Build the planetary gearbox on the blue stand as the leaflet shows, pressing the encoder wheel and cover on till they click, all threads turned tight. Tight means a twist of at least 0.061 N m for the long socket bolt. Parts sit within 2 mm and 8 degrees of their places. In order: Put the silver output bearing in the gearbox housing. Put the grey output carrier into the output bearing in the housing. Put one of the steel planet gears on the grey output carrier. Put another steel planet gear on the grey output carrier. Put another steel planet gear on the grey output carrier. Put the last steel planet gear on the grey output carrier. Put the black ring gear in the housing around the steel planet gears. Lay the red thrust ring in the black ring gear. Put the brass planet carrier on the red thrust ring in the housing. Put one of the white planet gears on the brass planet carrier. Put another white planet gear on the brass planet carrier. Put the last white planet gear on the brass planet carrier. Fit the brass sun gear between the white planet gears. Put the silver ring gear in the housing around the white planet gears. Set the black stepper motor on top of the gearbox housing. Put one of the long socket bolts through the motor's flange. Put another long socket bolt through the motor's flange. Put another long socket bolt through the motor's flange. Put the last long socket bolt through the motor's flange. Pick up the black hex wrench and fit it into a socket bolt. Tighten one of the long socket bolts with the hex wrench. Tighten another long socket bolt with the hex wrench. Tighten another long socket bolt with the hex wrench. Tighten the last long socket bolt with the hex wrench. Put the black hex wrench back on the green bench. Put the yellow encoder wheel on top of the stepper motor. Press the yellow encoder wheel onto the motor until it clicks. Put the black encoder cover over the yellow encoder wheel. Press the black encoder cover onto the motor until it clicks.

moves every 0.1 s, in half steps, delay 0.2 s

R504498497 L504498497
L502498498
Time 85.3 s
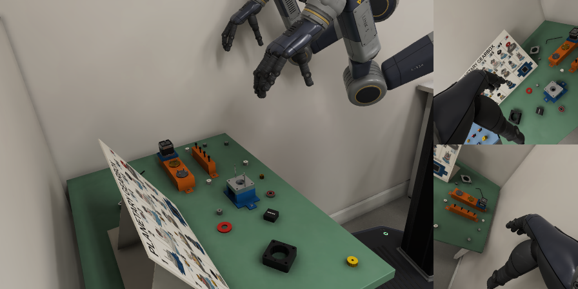C529 R516567547500600500403500476096t515488623i521606624m504606625r487607622l472604602e571582577 L531565432500600500597500524096t515512623i521394624m504394625r488393622l472396602e587578462

L500490498501500504500
R502498500 L493478497500500510500e495500485
L489462496499500515500e490496471
L485450497500500518500e487492464
L482438500500500522500e484488458
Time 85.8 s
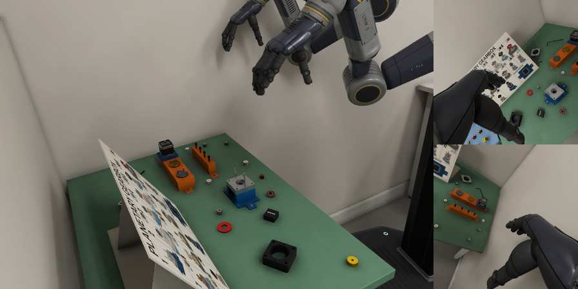C529 R516567547500600500403500476096t515488623i521606624m504606625r487607622l472604602e571582577 L530563432497600500597503524096t515512623i521394624m504394625r488393622l472396602e587578460

L482432500499502525500e484488448
L482428503499502527500e484482440
L485428509499504525500e486482429
L489432514496506523500e490482420
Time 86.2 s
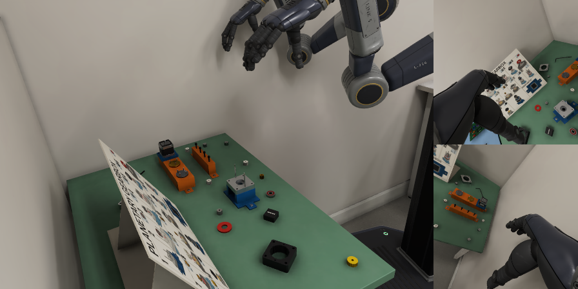C529 R516567547500600500403500476096t515488623i521606624m504606625r487607622l472604602e571582577 L525550432481598499595518524096t515512623i521394624m504394625r488393622l472396602e583575451

L493442518496508521500e496480417
L496456521497510515500e501478412
L498474523498510509500e507476409
L502496520496508501500e513476410
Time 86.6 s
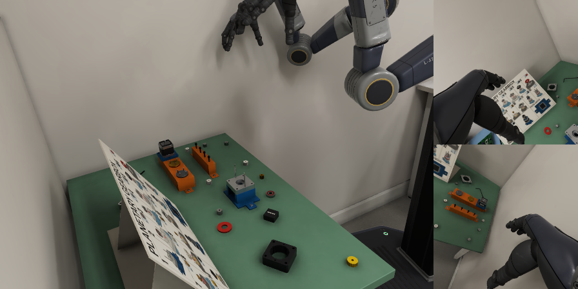C529 R516567547500600500403500476096t515488623i521606624m504606625r487607622l472604602e571582577 L521536435465594497592535519096t515512623i521394624m504394625r488393622l472396602e581571435

L505518515497506494500e521472408
L508536511500504488500e527474411
L511552502501502484500e531476420
L515562493502500479500e534476426
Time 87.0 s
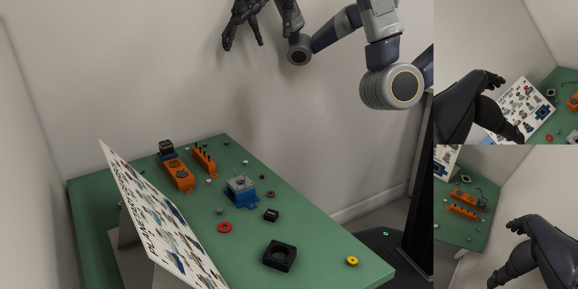C529 R516567547500600500403500476096t515488623i521606624m504606625r487607622l472604602e571582577 L521534439463593496592537512096t515512623i521394624m504394625r488393622l472396602e584565415

L517568484504496477500e537474431
L520570480505492475500e537476440
L524566477505490475500e535476448
L526560475506490476500e532480457
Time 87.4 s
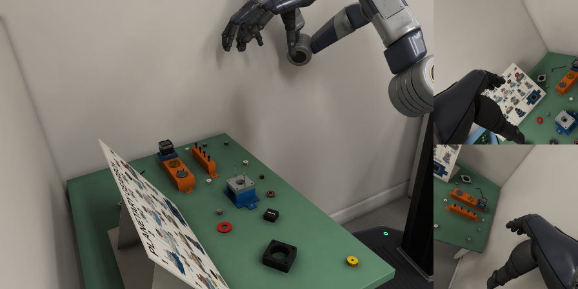C529 R516567547500600500403500476096t515488623i521606624m504606625r487607622l472604602e571582577 L524548439478597496596522514096t515512623i521394624m504394625r488393622l472396602e591559398

L524550477504490481500e526486468
L520540480503492485500e524492475
L514526487504494489500e513490485
L509512492e505496495
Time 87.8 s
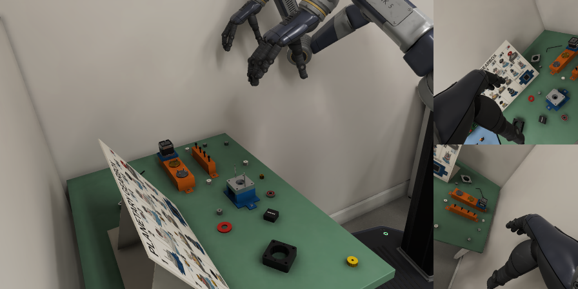C529 R516567547500600500403500476096t515488623i521606624m504606625r487607622l472604602e571582577 L529561434495600499597505522096t515512623i521394624m504394625r488393622l472396602e598555389

L506504497e504502497
hold
hold
hold
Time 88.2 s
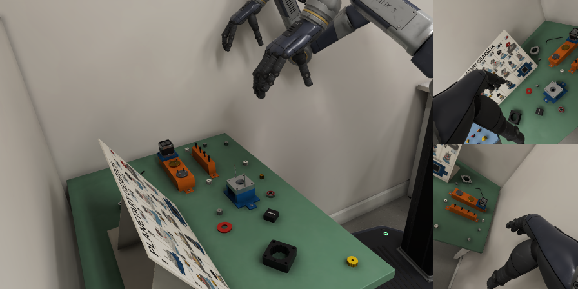C529 R516567547500600500403500476096t515488623i521606624m504606625r487607622l472604602e571582577 L531565432500600500597500524096t515512623i521394624m504394625r488393622l472396602e601554386

hold
hold
L504498499
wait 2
L504498501
B503504503
L502498500 B510512509
B519523517
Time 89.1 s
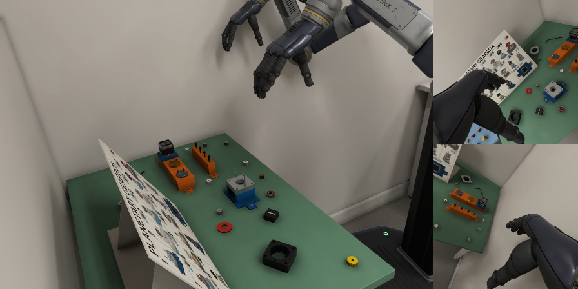C529 R516567547500600500403500476096t515488623i521606624m504606625r487607622l472604602e571582577 L531565432500600500597500524096t515512623i521394624m504394625r488393622l472396602e601554386

B526533524
B532541530
B536545534
L506498501500500500500 B538547535
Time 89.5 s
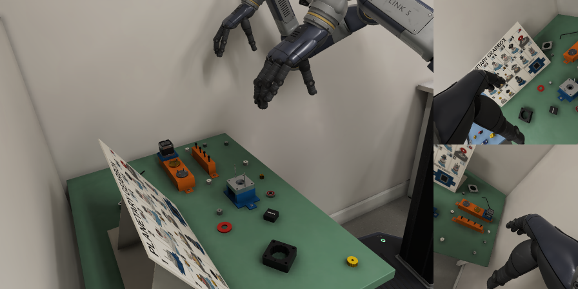C529 R508567526500600500405500470096t515488623i521606624m504606625r487607622l472604602e562582562 L529565412500600500595500530096t515512623i521394624m504394625r488393622l472396602e601554373

B537546534
B533543532
L505496503 B528536527
B522527521
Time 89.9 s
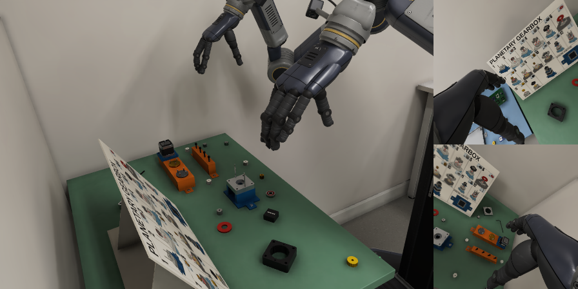C529 R495567486500600500408500460096t515488623i521606624m504606625r487607622l472604602e546582529 L529565375500600500592500540096t515512623i521394624m504394625r488393622l472396602e604554345

B514517513
hold
hold
hold
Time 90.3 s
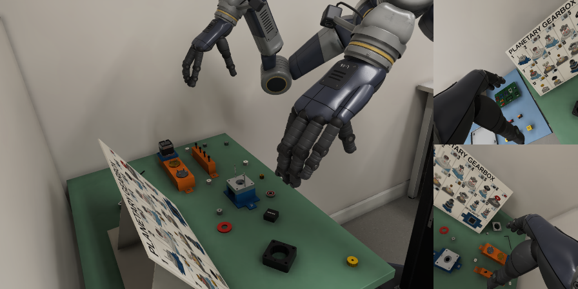C529 R491567464500600501410500455096t515488623i521606624m504606625r487607622l472604602e538582507 L531566354500600501589499545096t515512623i521394624m504394625r487393622l472396602e608554327

hold
hold
hold
hold
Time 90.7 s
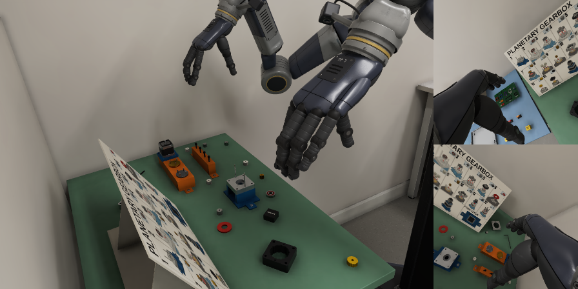C529 R491567467500600500410500456096t515488623i521606624m504606625r487607622l472604602e538582507 L531565357500600500590500545096t515512623i521394624m504394625r488393622l472396602e608554327

hold
hold
hold
R502500500 L502502500
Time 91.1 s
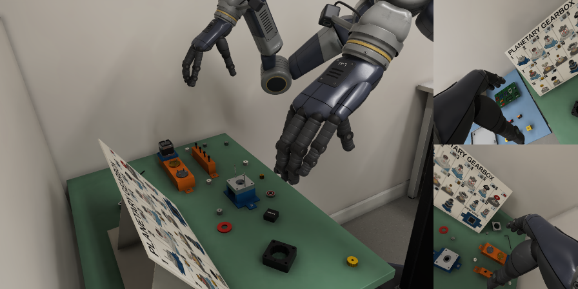C529 R491567465500600500410500456096t515488623i521606624m504606625r487607622l472604602e538582507 L530565356500600500590500545096t515512623i521394624m504394625r488393622l472396602e608554327

R502510498e500512498 L502512498e498512500
R502528500e500528498 L502526500e498528500
R502542500e500542500 L502540502e500542500
R502548502e502548500 L502548502e500548500
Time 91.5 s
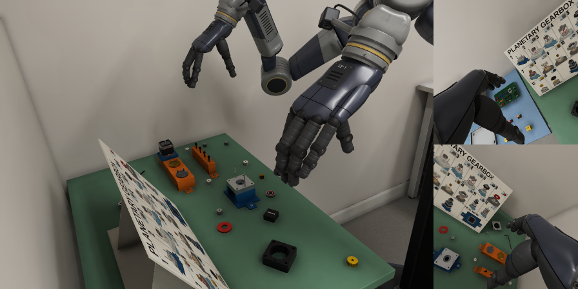C529 R491569465500600500410500456096t515488623i521606624m504606625r487607622l472604602e538583507 L530567356500600500590500545096t515512623i521394624m504394625r488393622l472396602e608555327

R504548501e502548500 L502550500e500550500
R504542499e500542498 L504542499e498544500
R502528500e494532499 L504528499e496534501
R502512500 L502512502
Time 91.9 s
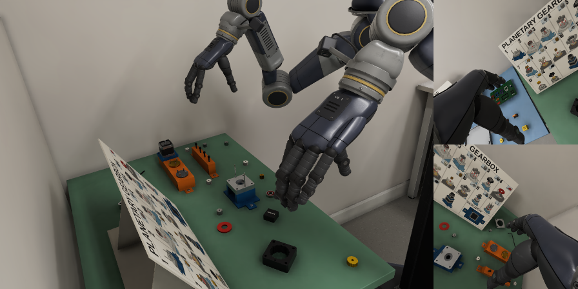C529 R491580466500600500410500456096t515488623i521606624m504606625r487607622l472604602e538593507 L530578356500600500590500545096t515512623i521394624m504394625r488393622l472396602e608565327

L502502502
hold
hold
hold
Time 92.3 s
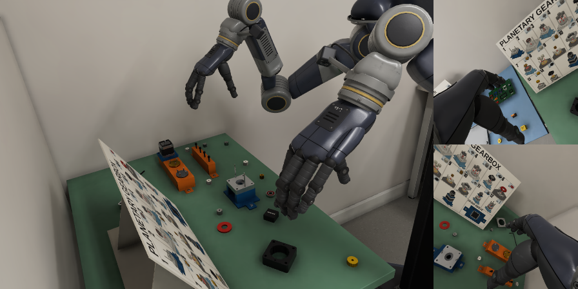C529 R491582465500600500410500456096t515488623i521606624m504606625r487607622l472604602e538597507 L530580356500600500590500545096t515512623i521394624m504394625r488393622l472396602e608569327

hold
R502498502e502486530
Re506470560
Re510460571
Re512454569
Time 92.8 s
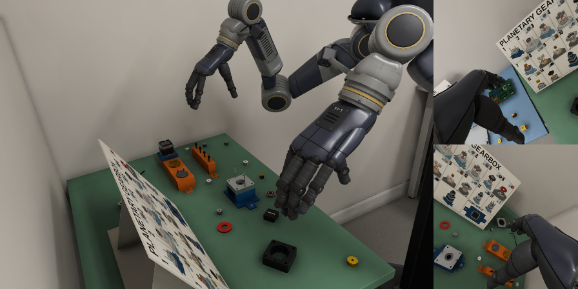C529 R491582465500600500410500456096t515488623i521606624m504606625r487607622l472604602e538596509 L530581356500600500590500545096t515512623i521394624m504394625r488393622l472396602e608569327

R502498500e513448567
Re517442564
Re521436563
Re521430557
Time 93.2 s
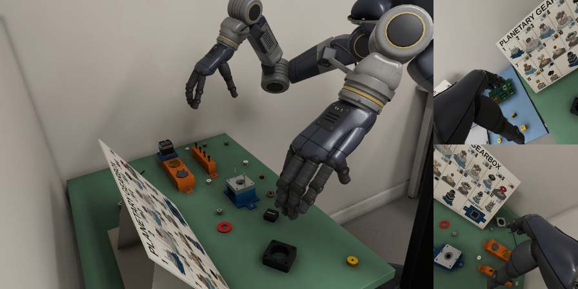C529 R491582466500600500410500456096t515488623i521606624m504606625r487607622l472604602e540586524 L530580356500600500590500545096t515512623i521394624m504394625r488393622l472396602e608570327

Re522424551
Re525420546
Re523430534
hold
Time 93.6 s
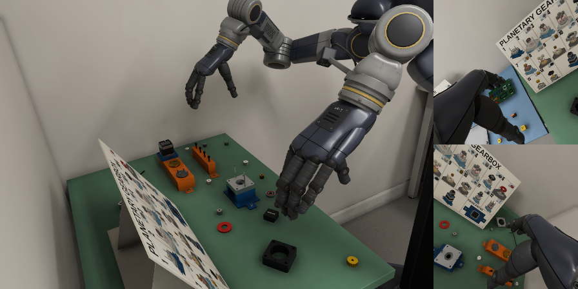C529 R491582466500600500410500456096t515488623i521606624m504606625r487607622l472604602e545571537 L530580356500600500590500545096t515512623i521394624m504394625r488393622l472396602e608569327

hold
hold
hold
hold
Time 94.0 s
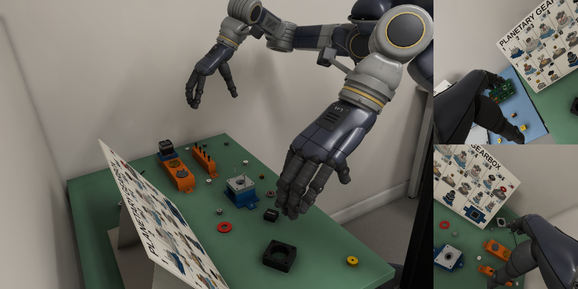C529 R491582466500600500410500456096t515488623i521606624m504606625r487607622l472604602e548562541 L530580356500600500590500545096t515512623i521394624m504394625r488393622l472396602e608569327

Rm500498500
Ri498500500m500481499r500489501l500498501
Ri496500500m500456485r500458494l502476507
Ri495500500m502445462r502437467l506446496
Rm502460457r503450448l507440468
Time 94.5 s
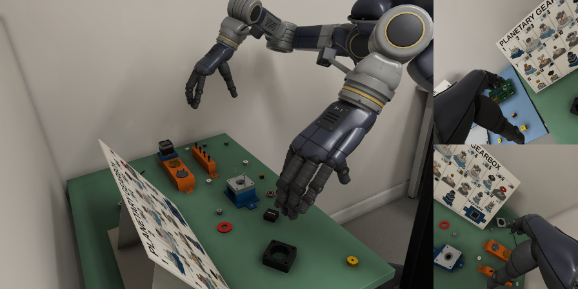C529 R491582466500600500410500456096t515488623i521606624m504600625r488604622l472604603e548562541 L530580356500600500590500545096t515512623i521394624m504394625r488393622l472396602e608569327

Ri498500500m502483470l505462455
Rl501489465
Rm500499494l500500486
Rt500501500i500499500m500500495r500501495l500501494
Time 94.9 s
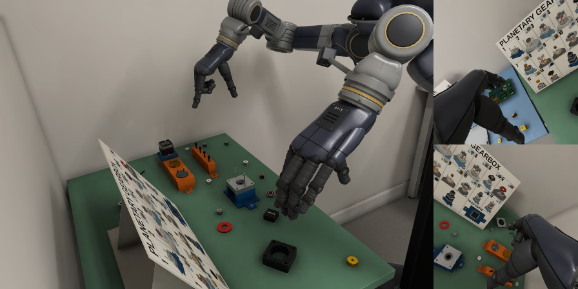C529 R491582466500600500410500456071t515488623i516604624m506544582r490539575l479538576e548562541 L530580356500600500590500545096t515512623i521394624m504394625r488393622l472396602e608569327

R512502498t500509501i500491501 L500502510500502500500
R528506497t500513501i500488501 L496506523500508500500
R546514487t500514499i500485495e510504510 L491512547500516500500
R566522473t500512494i500486489e507502507 L487518570500522500500
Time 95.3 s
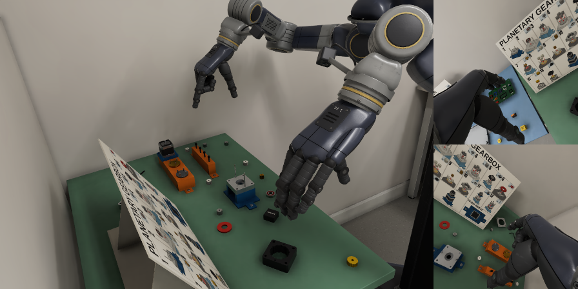C529 R492582465500600500410500455067t515491624i515602625m506544575r490540567l478539560e548562542 L530581357500600500590500544096t515512623i521394624m504394625r488393622l472396602e607570327

R576532461t500513486i500486483 L482522587500528500500
R579542454t501511485i501489488 L478524596500530502500
R571558456t501510489i501497494 L479528598500530502500e461510532
R558574464t500505495i500498499 L479528598500532500500e462508534
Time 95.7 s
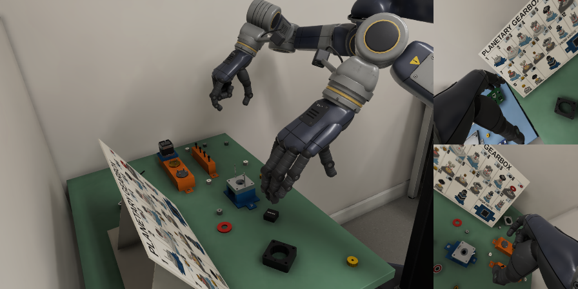C529 R504587460500600500410500456037t515510618i516581614m506544574r490540566l479539560e550563543 L527584371501600500596500529096t515512623i521394624m504394625r488393622l472396602e602571331

R546588475i500499500 L480526594500530500500e461508538
R535594483t500502499i500498500e509548496 L481522589502528500500e465508538
R529598490t501505499i501496499m500500498r500500498l500501498e516550497 L485518570502522502500
R525600493t500500499i500499500m501500500r499500500l500501500e522554500 L491512547500516502500
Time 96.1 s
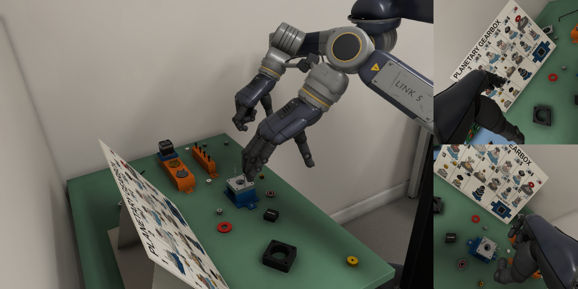C529 R517603452500600500410500456026t516518607i516575608m506544574r490540566l479539560e549571541 L522591392500600499600500506096t515512623i521394624m504394625r488393622l472396602e593573339

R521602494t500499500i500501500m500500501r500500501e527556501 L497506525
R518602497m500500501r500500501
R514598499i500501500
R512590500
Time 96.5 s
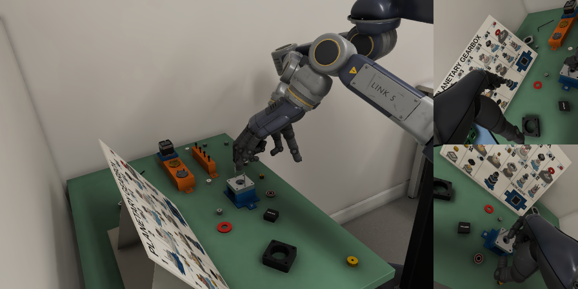C529 R522625450500600500410500455023t516520606i517574607m507543574r490540566l478540559e553582541 L519594404500600500600500494096t515512623i521394624m504394625r488393622l472396602e588574344

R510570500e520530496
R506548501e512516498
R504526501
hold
